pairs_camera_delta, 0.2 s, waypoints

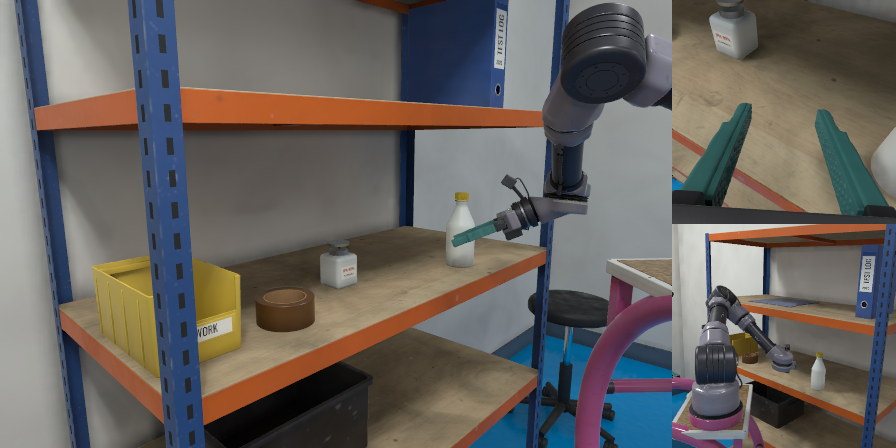R 284 36 1099, -86 38 33, 31 -13 94, 56. Camera 339, -1 -98 -18

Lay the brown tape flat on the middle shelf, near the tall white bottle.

position x=-46 y=+9 z=-30 rotation rx=-1.4 ry=+0.2 rz=-4.1 grip=-6
